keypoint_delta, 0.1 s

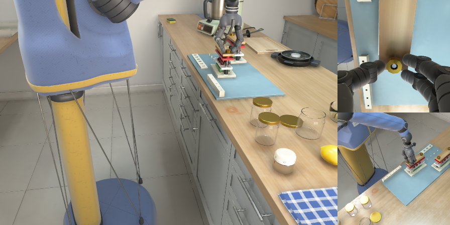R 307 430 1459, 1 100 0, 100 -1 9, 28, tips 0 -26 177, 15 24 178, -15 24 178. Base. Camera 1518, 0 48 87, 100 0 0

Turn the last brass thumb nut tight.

R498500501505500500496501499t500501500i500500500m500500500
